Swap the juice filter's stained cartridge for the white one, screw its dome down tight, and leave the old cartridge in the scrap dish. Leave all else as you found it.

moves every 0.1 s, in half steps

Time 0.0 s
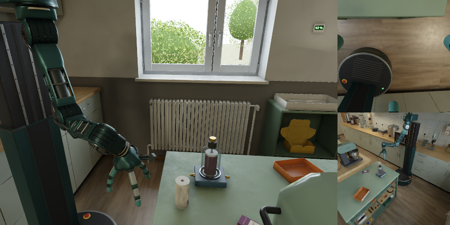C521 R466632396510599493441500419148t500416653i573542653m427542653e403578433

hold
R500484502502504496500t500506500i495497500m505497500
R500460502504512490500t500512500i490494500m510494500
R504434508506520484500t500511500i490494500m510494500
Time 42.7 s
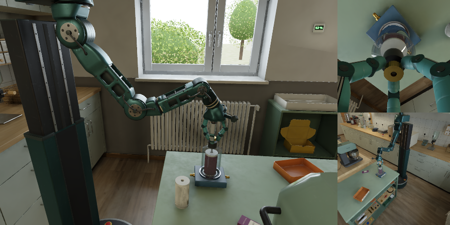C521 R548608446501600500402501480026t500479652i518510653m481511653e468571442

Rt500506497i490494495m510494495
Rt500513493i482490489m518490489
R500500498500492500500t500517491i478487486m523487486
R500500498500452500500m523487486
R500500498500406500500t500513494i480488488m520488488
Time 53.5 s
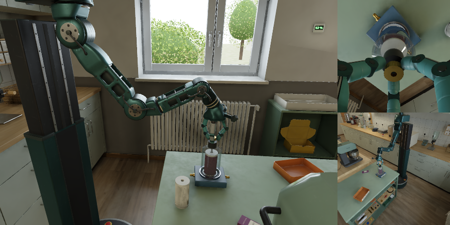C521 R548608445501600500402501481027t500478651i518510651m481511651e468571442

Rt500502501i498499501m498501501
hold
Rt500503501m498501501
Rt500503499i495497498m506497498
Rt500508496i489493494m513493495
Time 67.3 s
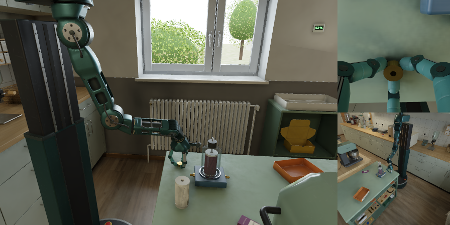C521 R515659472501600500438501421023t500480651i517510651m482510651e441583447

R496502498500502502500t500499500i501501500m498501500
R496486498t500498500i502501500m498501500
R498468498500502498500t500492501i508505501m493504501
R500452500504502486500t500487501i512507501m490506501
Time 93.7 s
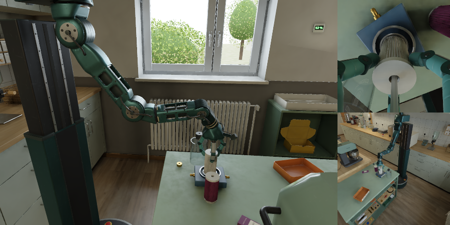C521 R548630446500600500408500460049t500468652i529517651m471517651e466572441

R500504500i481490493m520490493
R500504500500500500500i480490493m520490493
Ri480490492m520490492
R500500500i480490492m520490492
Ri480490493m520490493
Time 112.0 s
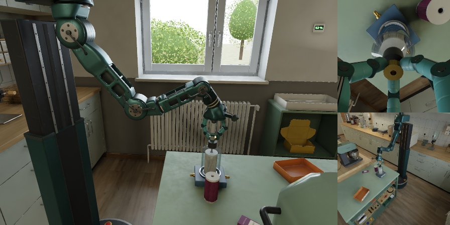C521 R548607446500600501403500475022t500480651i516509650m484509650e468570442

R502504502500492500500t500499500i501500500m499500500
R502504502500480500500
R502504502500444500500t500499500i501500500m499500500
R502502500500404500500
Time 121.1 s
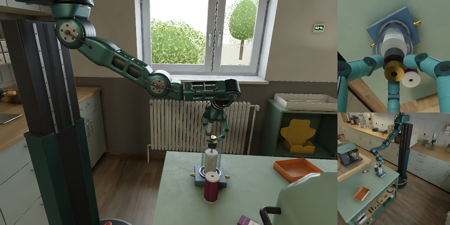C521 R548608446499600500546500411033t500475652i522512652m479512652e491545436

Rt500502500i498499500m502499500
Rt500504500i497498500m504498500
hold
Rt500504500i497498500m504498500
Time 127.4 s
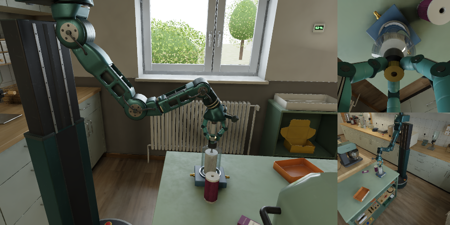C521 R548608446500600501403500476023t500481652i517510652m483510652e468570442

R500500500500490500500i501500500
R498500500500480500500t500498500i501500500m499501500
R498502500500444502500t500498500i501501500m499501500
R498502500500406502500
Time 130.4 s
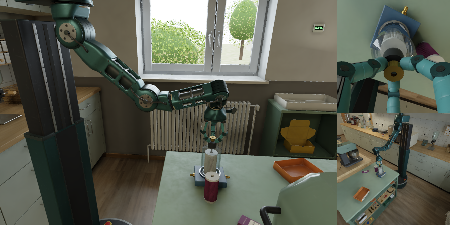C521 R548608446499600500481500402021t500481651i516509651m484509651e478561436

R500500500500626500500
R498500500500626500500
R500500500500618498500
R500498500500576498500
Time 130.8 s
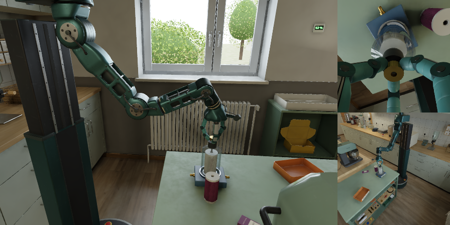C521 R548608446499600501407499463021t500481651i516509651m484509651e469570441

R500498502500532498500
hold
hold
R500498500500496500500t500514493i483490490m518489489
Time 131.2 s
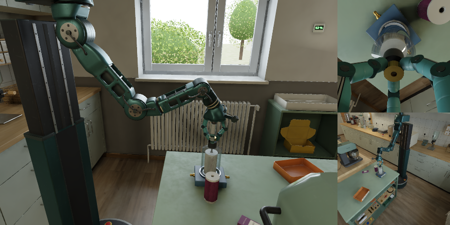C521 R548608446500600501403500476021t500481651i516509651m484509651e468571442

R500498500500494500500t500505498i494496497m506496497
R500500500500492500500t500499500i501500500m499500500
R500500500500480500500t500499500
R498500500500444500500t500498500i501501500m499501500
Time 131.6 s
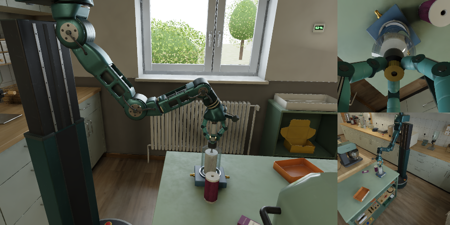C521 R548608446500600501405500469025t500480651i518511651m482510652e468570441

R498502500500404502500t500498500m499501500
R500502498500384500500
R502500498500378500500t500500499i500500499
R502500500500378500500
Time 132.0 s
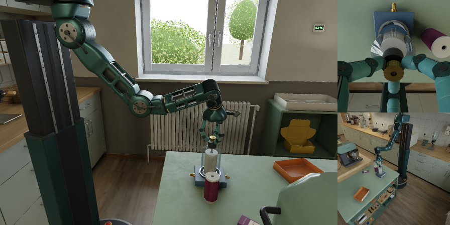C521 R548608446500600500442500418027t500478652i519511651m481511652e475564437

R502498500502380500500
R502498500502380500500t500500501i500500501m499501500
R502498500502388500500
R500498502500426500500
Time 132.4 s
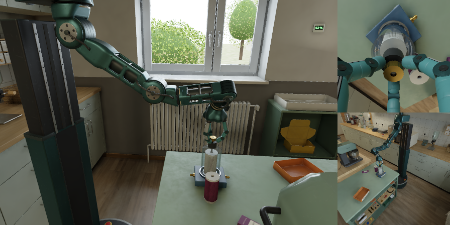C521 R548608446500600500524500403028t500478651i519511651m481511652e488549436

R498498502500470502500t500499500i501501500m499501500
R498500500t500498500i502501500
Rm498501500
Rt500498501
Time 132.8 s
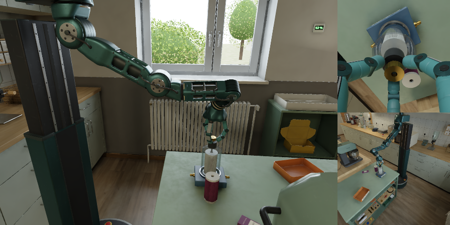C521 R548608446499600500546500411031t500476652i521512652m479512652e491545436

Ri501501501m499501501
hold
Rt500505500i497498501m503498501
Rm505497500
Rt500505500i495497500m505497500
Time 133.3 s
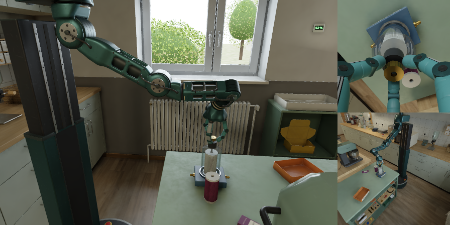C521 R548608446499600500545500411028t500479653i520511653m480511653e491545436

Rt500505498i493496497m507496497
Rt500511495i486492492m514492492
Rt500513493i483490490m517490490
R500500500500526498500t500512494i485491491m515491491
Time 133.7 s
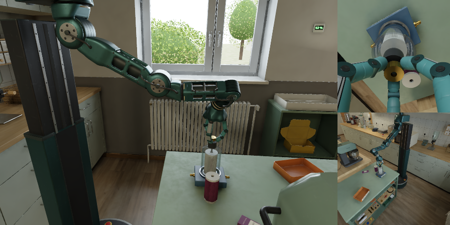C521 R548608446499600500545500411023t500481652i517510652m483510652e491545436

R500500498500574498500t500514493i483490490m518490490
R500500498500612500500t500515493i481489489m520488488
R500500500500626500500t500517492i479488487m523487486
R498500500500628500500t500519490i476486485m525485484
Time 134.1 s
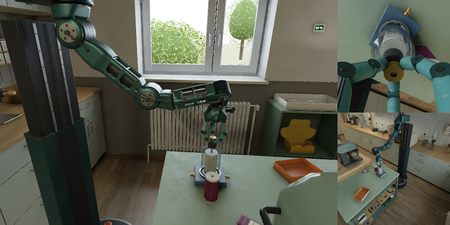C521 R548608446499600500492500400022t500481652i517510652m482510652e480559436

R498500500500628498500t500520490i476486484m526485483
R498500500500626498500
R498500502500626500500
R498498502502600498500
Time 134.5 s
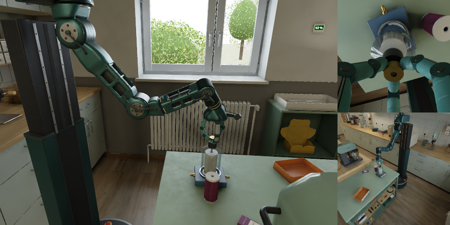C521 R548608446499600500417499445022t500481652i517510652m482510652e470569440

R500498502500552498500
hold
hold
hold
Rt500510495i487492493m514492493
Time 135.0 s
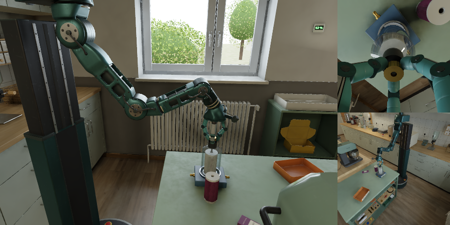C521 R548608446500600500403500476022t500481652i517510652m483510652e468570442

R500500500502496500500t500499500i499500500m501500500
R500500500502490500500i501500500m499501500
R498500500500480500500t500499500i501501500m498501500
R498502500500444500500t500498500i502501500m498501500
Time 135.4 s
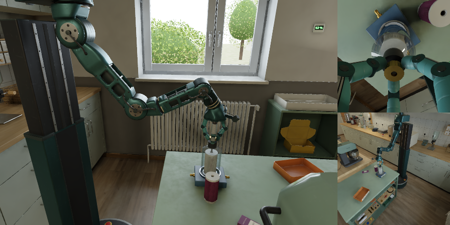C521 R548608446500600501404500471026t500479652i519511653m481511653e468570441

R498502500500406500500t500498500i502501500m498501500
R500500498500384500500t500498500m498501500
R502500498502380500500
R502500498502378500500
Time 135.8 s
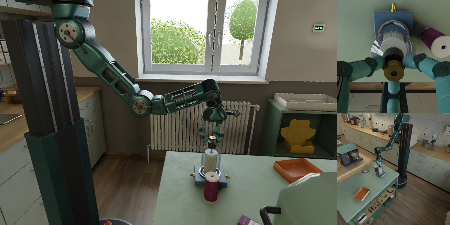C521 R548608446499600499442499418031t500477652i521512653m479512653e475564437

R502500500502378500500t500499500i501501500
R502498500500380500500
R500498500500388500500t500499500m499500500
R498498502502426502500
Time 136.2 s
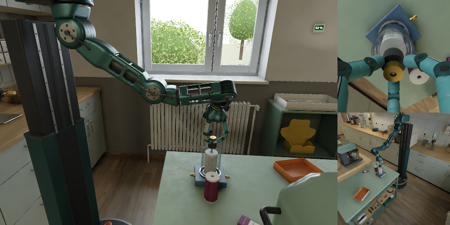C521 R548608446500600499533499406032t500476652i522512653m479512652e488549436

R498498502502470502500
hold
hold
Rt500502500i497498500m503499500
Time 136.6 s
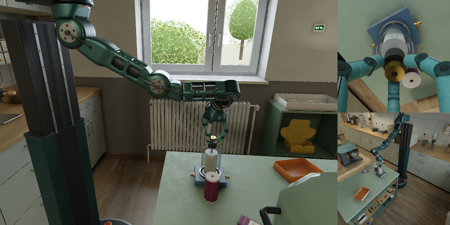C521 R548608446499600500546501411033t500475652i522513653m478513653e491545436

Rt500504500i495497500m504497500
R502500500t500504500
Ri499499500m501499500
Rt500504498i493496496m507496496
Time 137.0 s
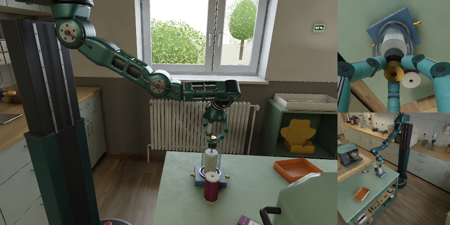C521 R548608446499600500545500411024t500480652i518510652m482510652e491545436

Rt500510495i485491492m515491492
Rt500516491i478487486m522487486
Rt500516492i478487486m522487487
R500498500500508500500i477487486m522487486
R500500498498550500500i477487485
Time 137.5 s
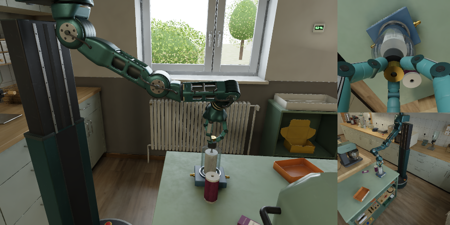C521 R548608446499600500541500409022t500481651i517510652m483510652e490546436

R500500498498596500500t500516492i476486485m523487485
R498500498500622498500t500517491i476486484m525486484
R498500500502626498500
R498500500502628498500
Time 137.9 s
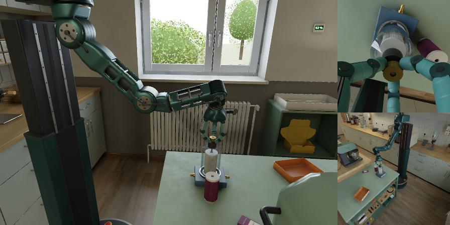C521 R548608446499600499470499405023t500480651i516509652m482510652e478561436

R498500502502628500500
R498500502500628500500
R498500502500618498500
R500500502500576496500
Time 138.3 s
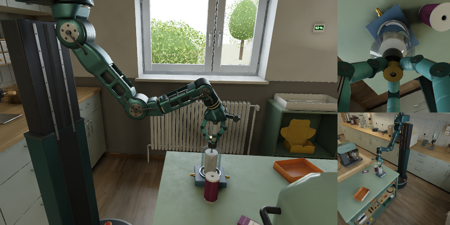C521 R548608445499600501407499463022t500480651i516509652m482510652e469570441

R500498502500532498500
hold
hold
R500498502498498498500t500514494i481489489m519489489
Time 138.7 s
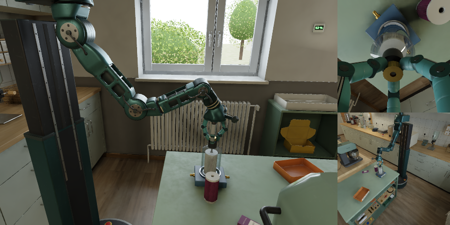C521 R548608446499600501403500476022t500480651i516509652m482510652e468570442

R500500502498494498500t500505498i493496497m507496497
R500500502500490500500t500499500i501500500m499500500
R500500502500480500500t500499500i501501500m499501500
R500500500500444500500t500498500i502501500m498501500
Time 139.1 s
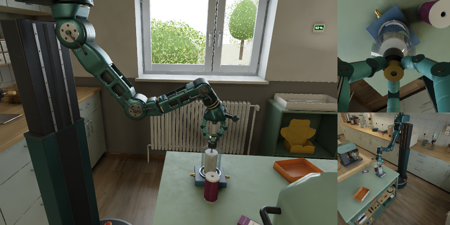C521 R548608446500600500406500465026t500479651i519511652m482511652e468570442

R498502498500406500500m498501500
R500502498500384500500
R502500500502378500500t500499499
R502500500502378502500i500500499
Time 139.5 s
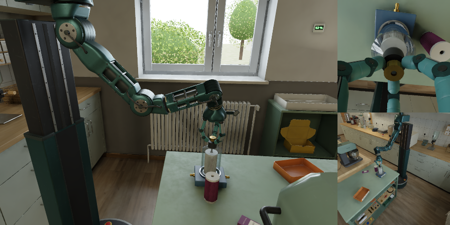C521 R548608446500600500461500408029t500477651i519511652m480512652e475564437

R502500500502380502500t500501500
R502500500500380500500
R502498500502386500500
R500498502502426500500
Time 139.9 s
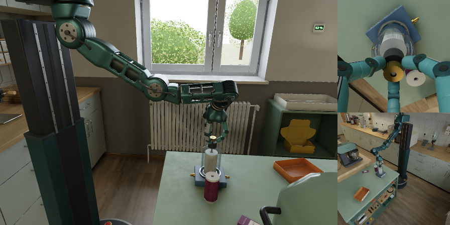C521 R548609446500600500534500406028t500478651i519511651m480512652e488549436

hold
Rt500499500i502501501m499501500
Rt500498501
Rt500500501i500500501m502499500
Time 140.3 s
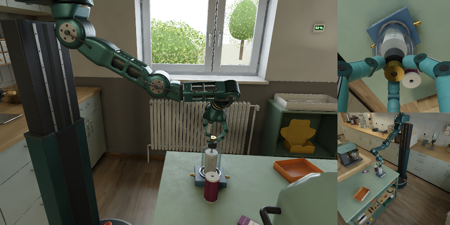C521 R548608446500600500545500411030t500477651i520512652m479512652e490546436

Rt500503501i497498500m504498500
R500500500i496498500
Rt500501500i499499500m501500500
Rt500506497i492495496m508495496
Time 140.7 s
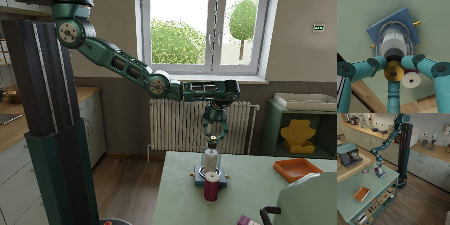C521 R548608446500600500545500411026t500479653i519511652m482511652e490546436

Rt500514493i482490490m518490490
R500500500500508500500t500515493i481489489m519489489
R500500498498548500500t500513494i482490490m518490490
R500500498498594500500t500512494
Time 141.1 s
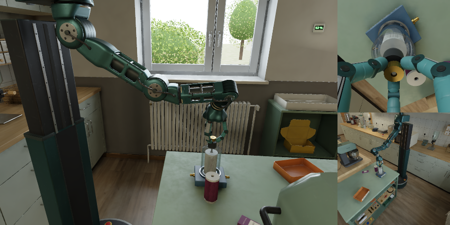C521 R548608446499600499524499403023t500481651i518510652m483510652e488549436

R500500498500620500500t500514493i480489488m521488488
R498500498502628500500t500516492i478487487m523487486
R498500498502628498500t500518490i476486484m525486483
R498500500500628498500t500519490
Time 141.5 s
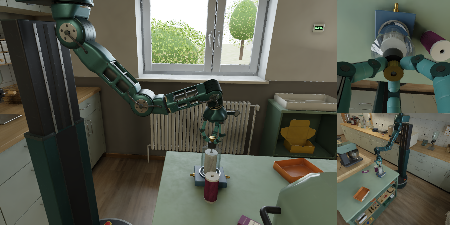C521 R548608446499600500440499420023t500481651i517510652m483510652e475564437

R498500500500628498500
R498500500500618498500m525486484
R500500500500576498500
R500500500500532498500
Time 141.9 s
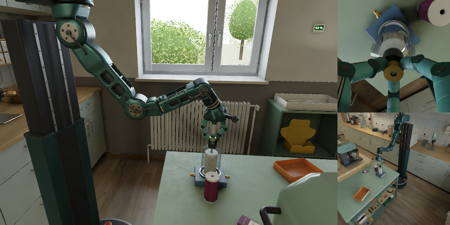C521 R548608446499600501404500473023t500481651i517510652m483510652e468570442

hold
hold
R500500500500498500500i476486485
R500500500500496500500t500513493i482490489m518489489
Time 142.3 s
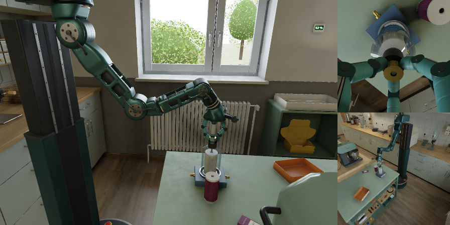C521 R548608446499600501403500475023t500481651i517510652m483510652e468570442

R500500500500492498500t500502498i494497497m506497496
R498500500500482498500t500495500i503502500m496502500
R498500500500444500500t500494501i505503501m495503501
R500500500500404502500t500495501i505503501m494503501
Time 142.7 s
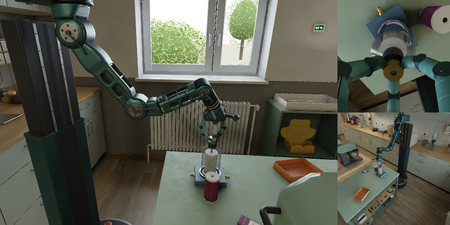C521 R548609446499600500409499458029t500476652i520511652m481511652e469570441

R502500498500384500500t500497501m497502501
R502500498502380500500t500499500i501500500
R502500498502378500500t500501500
R502498500502378500500t500501500
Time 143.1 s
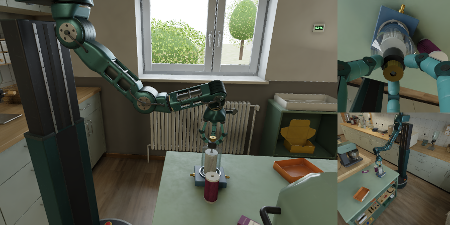C521 R548609446500600499482499402035t500474652i522513652m477513653e478561436

R502498500502380500500
R500498502502388500500
R500498502502428502500
R500498502500470502500
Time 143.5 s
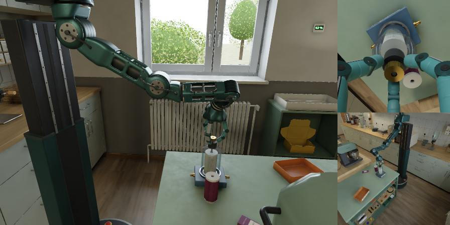C521 R548609446499600500545501411035t500475652i522513652m477513653e490546436

hold
hold
Rt500502500i498499500m503498500
Rt500505500i496498500m505497500
